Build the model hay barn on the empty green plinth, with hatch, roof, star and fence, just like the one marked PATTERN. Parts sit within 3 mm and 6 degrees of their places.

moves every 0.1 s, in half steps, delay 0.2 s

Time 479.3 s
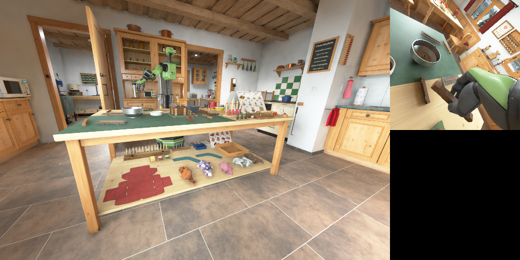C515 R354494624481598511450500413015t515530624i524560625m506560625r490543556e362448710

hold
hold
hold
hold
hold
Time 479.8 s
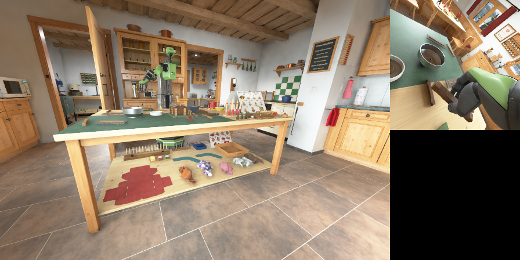C515 R358494623481598510452500412015t515530624i524560625m506560625r490543556e365448709

hold
R516514474
R516520474e500506496
R516522474e500508496
Re500502496
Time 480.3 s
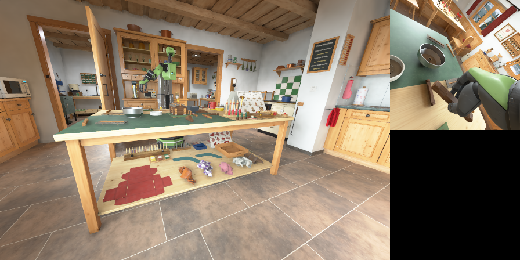C515 R358495623481598510452500412015t515530624i524560625m506560625r490543556e365448709

hold
hold
hold
hold
R518518480502504501500
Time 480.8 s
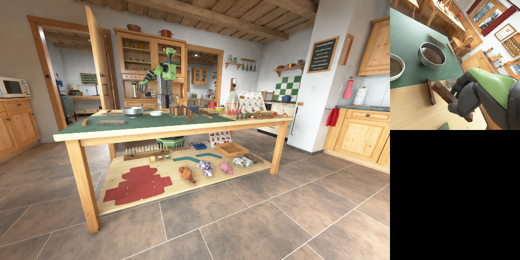C515 R358496623481598510452500412015t515530624i524560625m506560625r490543556e365450709

R518528488502508501500
R522542505502516501500
R523554521502522501500
R522568538504528502500
R522574549504532502500
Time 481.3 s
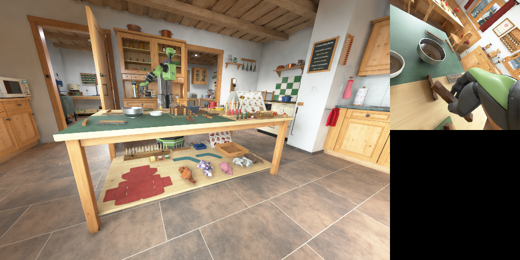C515 R359501628482598513445501416015t515530624i524560625m506560625r490543556e364452711

R519576559503534503500
R516574562500534504500
R512570567499534506500
R510568570499534508500
R507566573499534508500
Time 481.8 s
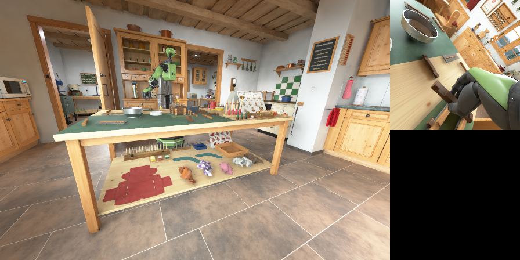C515 R359517648485597518424500435015t515530624i524560625m506560625r490543556e359463720

R506568569500530509500
R507570547500522504500
R513570525501514503500
R515562505503506499500
R519548491501502498500
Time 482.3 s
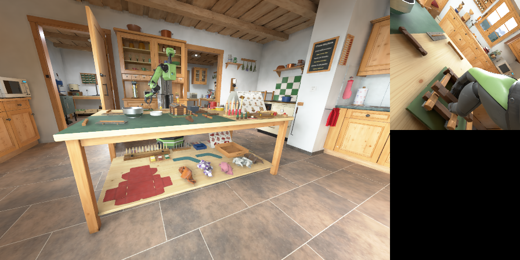C515 R355531668486597520410496456015t515530624i524560625m506560625r490543556e354471731

R522532486
hold
R519516487
hold
hold
hold
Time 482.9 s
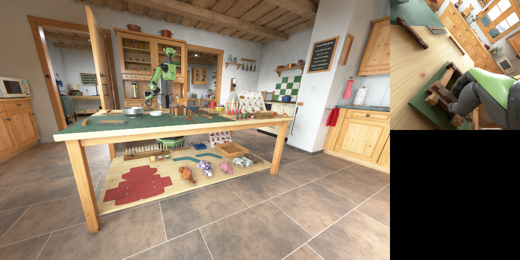C515 R355537669488597521409498458015t515530624i524560625m506560625r490543556e355473732

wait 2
R518522488
R516528488502500501500
R516530488
R519528487
R519526487500500500500
R519524487
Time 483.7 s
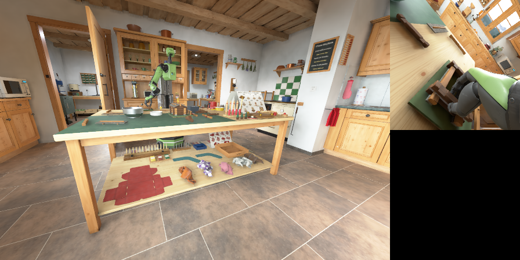C515 R355539669488597522409498458015t515530624i524560625m506560625r490543556e356473732

R519522487
Rt500516495
hold
hold
hold
hold
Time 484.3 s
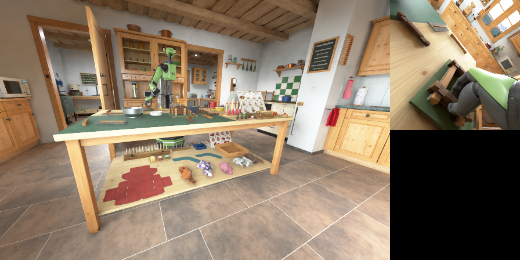C515 R355540669489597522409499458015t515530624i524560625m506560625r490543556e356474732

hold
Rt500508498i499496499m500497499
Rt499500500i500499500m500499500
Rt500498500i500502500m500501500
Rt500497500i500503500m500503500
Rt500497500i500504500m500504500
Rt500494500i500508500m500509500r500499502
Rt500497500r500499505
Rr500499506
Rr500499505
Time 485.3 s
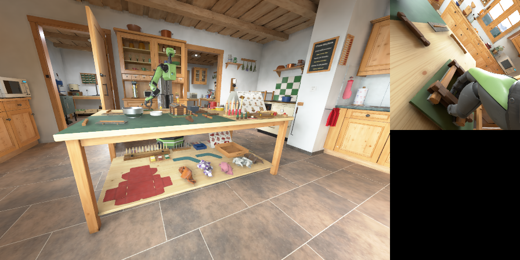C515 R355540669489597522409499458029t515524624i524567625m506567626r490543557e356474732

Rr500499505
R519510487r500498504
R519500487500500504500r500499503
R520486485499500506500
R520470485499500508500
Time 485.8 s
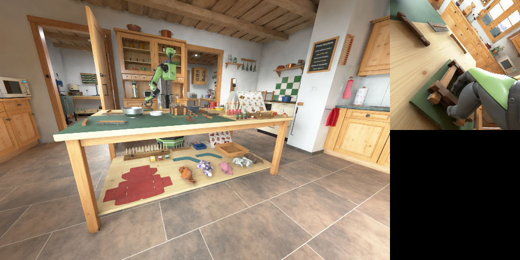C515 R355540669489597522409499458032t515523624i524570625m506570626r490540565e356473732

R520464485500498509500
R521472487501498507500
R521488487
hold
hold
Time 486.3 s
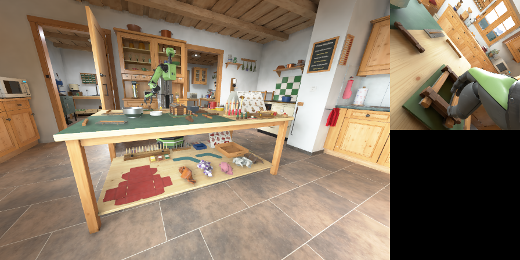C515 R355529669484596521410494457032t515523624i524570625m506570626r490540566e352472732

hold
R526516485500496500500t500492500i500509500m500508500
R530516483498490499500t500491500m500509500
R535514481496484498500
R540512479495478496500
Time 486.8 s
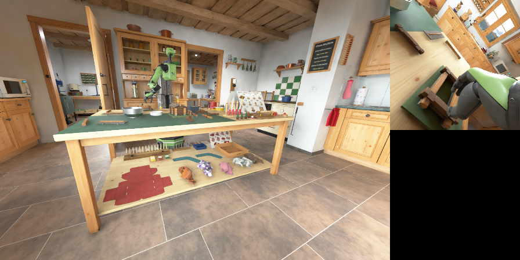C515 R355528669483596521411494454044t515518624i524577625m506576626r490540566e352472732

R547508479494470495500
R552506482494464495500
R555504485494464495500
R556504488494464495500
R556502492493464497500
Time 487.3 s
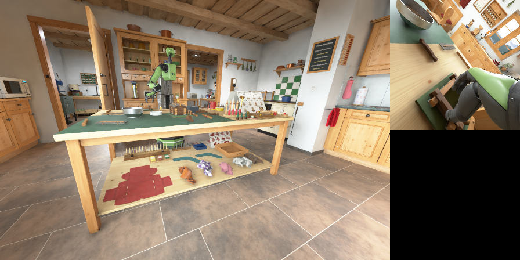C515 R361527666484598512424496435050t515514624i524579625m506579626r490540566e349472734

R556502497493462497500
R556500501491462496500
R557498506493464497500
R554498507493468497500
R547500508495474498500
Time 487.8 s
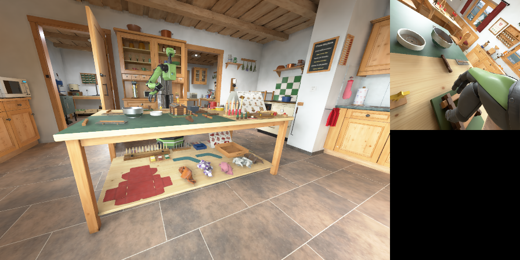C515 R371523665486599501450493414050t515514624i524579625m506579626r490540566e343472738

R539502506496480498500
R529506504496488498500
R521510503498494499500
hold
hold
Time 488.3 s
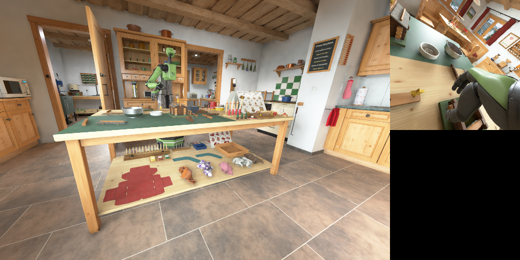C515 R378520667488599494467491406050t515514624i524579625m506579626r490540566e339472741

hold
B500500501
B500500502
hold
B501500506
B505500518
R513510499 B511500535
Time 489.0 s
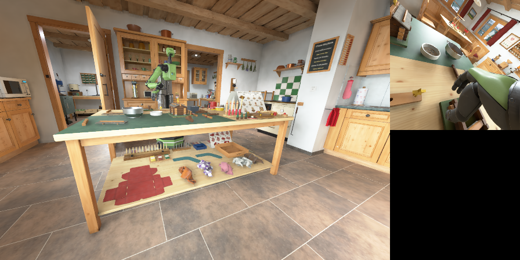C515 R379520667488599495468491406050t515514624i524579625m506579626r490540566e340472741

R519512497 B514501546
B514501544
B509500529
R507510503
hold
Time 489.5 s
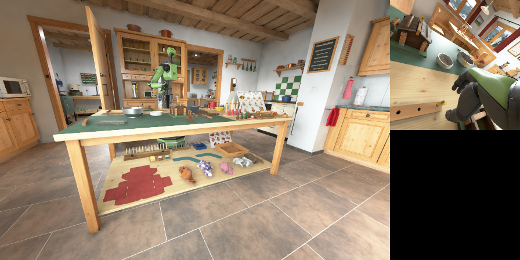C515 R404521662489599494480491402050t515514624i524579625m506579626r490540566e356472730

R505510504
hold
hold
hold
hold
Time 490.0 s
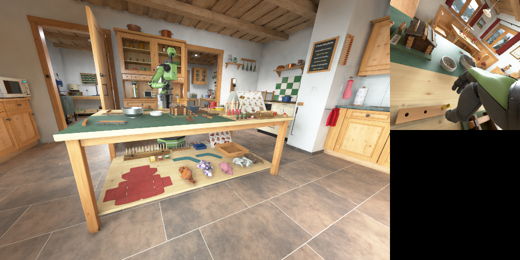C515 R404520662489599493481491402050t515514624i524579625m506579626r490540566e356472731

R512510503
B500500507
B500500520
R515512500 B500500536
B500500550
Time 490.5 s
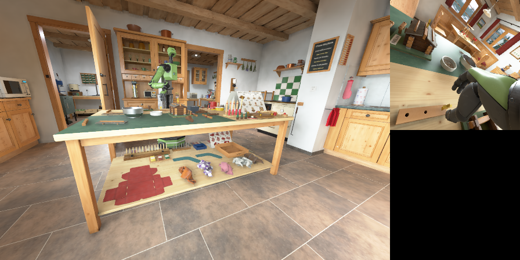C515 R406520663489599493482491402050t515514624i524579625m506579626r490540566e358472730

R516512503 B500500561
B500500569
B500500574
B502500580
B501500576
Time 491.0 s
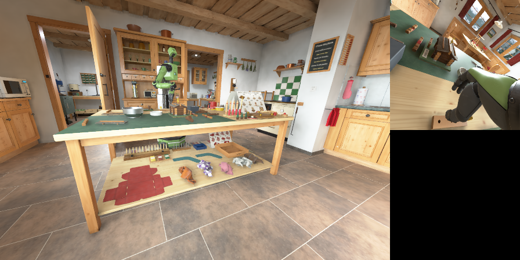C515 R434520666490599492499491400050t515514624i524579625m506579626r490540566e373472725

B500500568
B499500558
B500500546
B500500533
R503508497 B500500517
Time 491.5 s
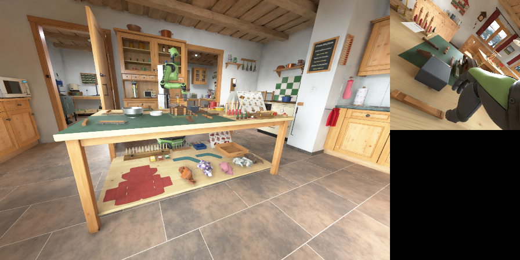C515 R475521683493599489526491404050t515514624i524579625m506579626r490540566e400471721

hold
R497504503
hold
hold
hold
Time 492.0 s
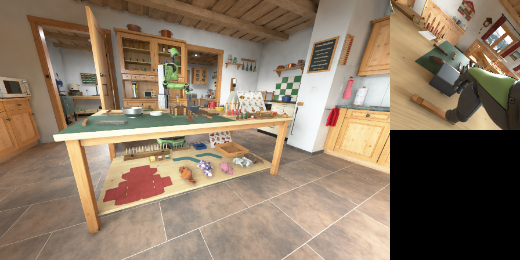C515 R481521686494599488530491405050t515514624i524579625m506579626r490540566e402471721

R502502501
R501494503e502488501
R501488503e502482501
hold
R502502501
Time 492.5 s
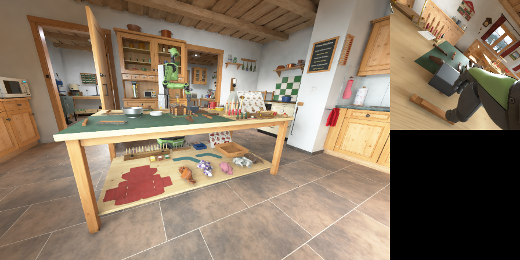C515 R481520686494599488530491405050t515514624i524579625m506579626r490540566e402471721

hold
hold
hold
R503514499
R502528495503498499500
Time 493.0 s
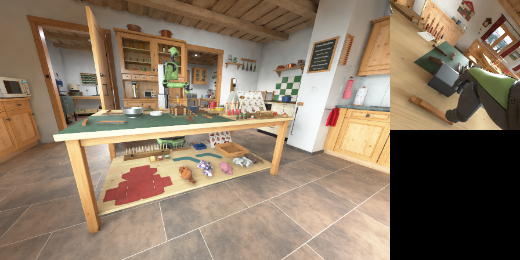C515 R481519686494599488530491405050t515514624i524579625m506579626r490540566e402469721

R504550491504496495500
R505566489507494494500
R504572491507494494500
R504566495507496494500
R501552498505496494500
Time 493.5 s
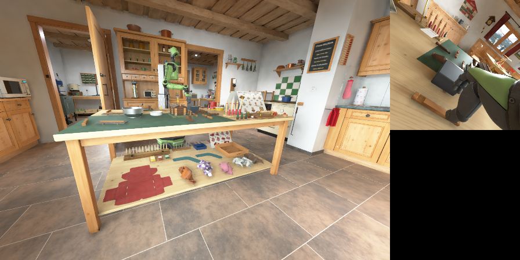C515 R482529684496600492533493406050t515514624i524579625m506579626r490540566e402471723

R501536498
R500520500
R502510501501500498500
R501506503
hold
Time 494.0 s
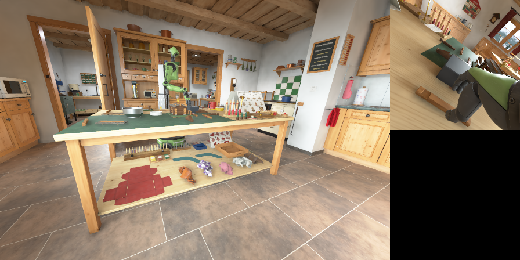C515 R482538683500600495535495406050t515514624i524579625m506579626r490540566e403473726

hold
hold
hold
R503506503
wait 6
R501514503502500501500
R501524503t500505500i500496500m500495499
R501536503504500502500t500506500i500495500
R502544501504498500500i500495500m500495500
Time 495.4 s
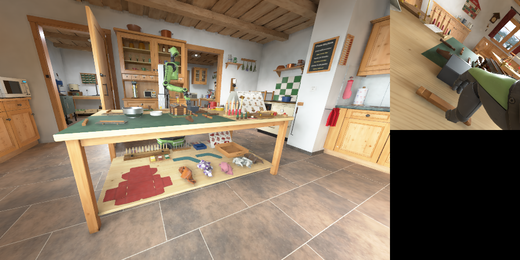C515 R482539683500600496535496406050t515514624i524579625m506579626r490540566e403473726

R502542501504498500500t500504500i500496500m500496500
R502534501t500503500i500498500m500499500
R502526501503500499500t500502500i500498500m500498500
R502522501t500503500i500498500m500498500
Rt501509498i499495499m500494499r500500498
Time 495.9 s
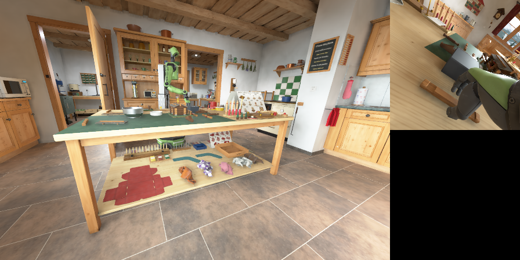C515 R482548683500600499536499407036t515522624i524572625m506573625r490540566e407476730

Rt501500500i499500500m501500500r500500501
Rt500498500i500501500m500501500r500500501
Rt499501501i500497501m500496501r500500501
Rm500496500
Ri500495500m500495500
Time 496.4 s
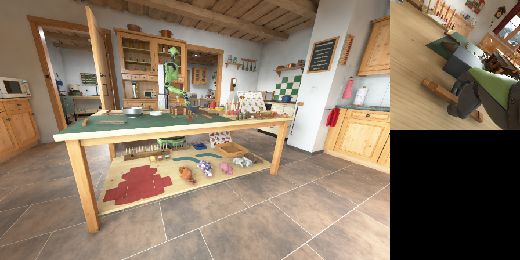C515 R482550683500600500536500407031t516524624i523570625m506570625r490540566e407476730

Rt500505500i500494500m500495500
Ri500494500
Rt500504500i500494500m500495500
Rt500499500i500499500m500497500
Rt501506499i500496499m500498499r500500499
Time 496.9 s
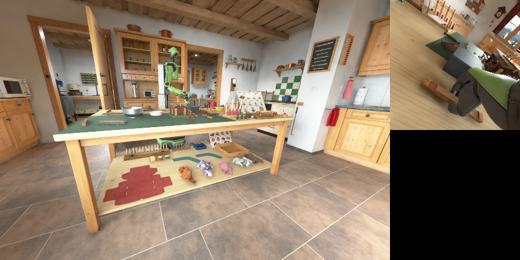C515 R482550683500600500536500407018t515530625i523562626m506563626r490540566e407476730

Rt501513496i499494497m500496497r500500497
Rt502518494i499492497m500494497
Rr500500497
Rt502516495i499491497m499493497r500500497
Rm499492497
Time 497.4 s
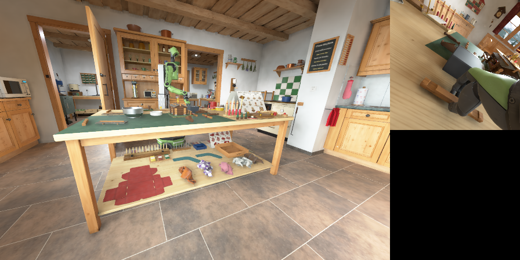C515 R482550683500600500536500407015t515531624i524561625m507562625r490540563e407476730

Rr500500497
hold
R501500503r500501497
R501492503
R502482501497500501500
R502472501496500500500r500501498
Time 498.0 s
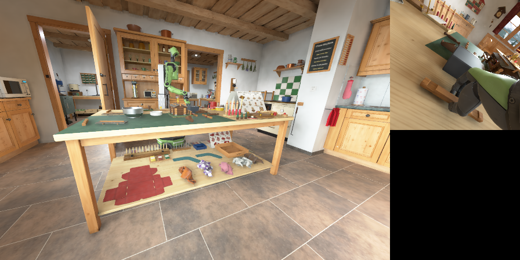C515 R482549683500600500536500407015t515531624i524561625m506562625r490541559e407476730

R507456499495500498500
R514438498493500497500
R528424497491500491500
R543416493491500485500
R546418486489498480500
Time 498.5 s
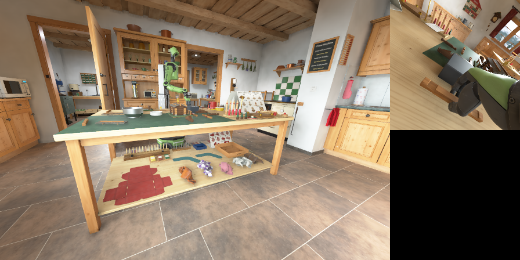C515 R484536683502600494536494407015t515531624i524561625m506562625r490542556e403472725

R542424475489494475500
R523452464489490475500
R499486458492486479500
R479512458496484485500
R470522460499482488500
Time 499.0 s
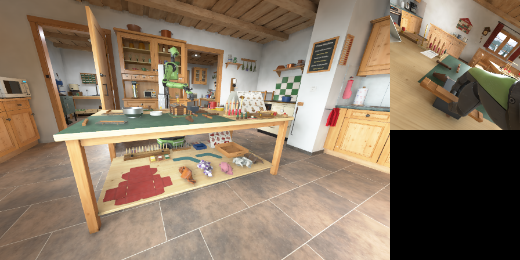C515 R493518676522597486538478410015t515531624i524561625m506562625r490542556e399463716

R465522465500480489500
R464520468502480490500
R462516472504480491500
R460514476508478493500
R461510480510478493500
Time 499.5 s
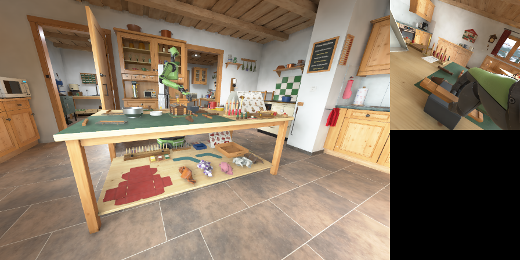C515 R485522666534594491550474418015t515531624i524561625m506562625r490542556e391453709

R459506484511478496500
R457502487512478497500
R457500489513476499500
R453498492515478500500
R449498492516478503500
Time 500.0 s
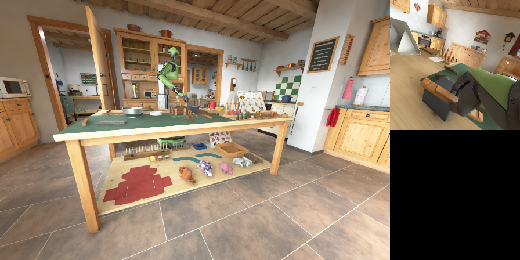C515 R474522663538592507565479427015t515531624i524561625m506562625r490542556e387441703

R443496490518478504500
R438492487519480506500
R430490484517482510500
R421486480517482512500
R415484470515486515500
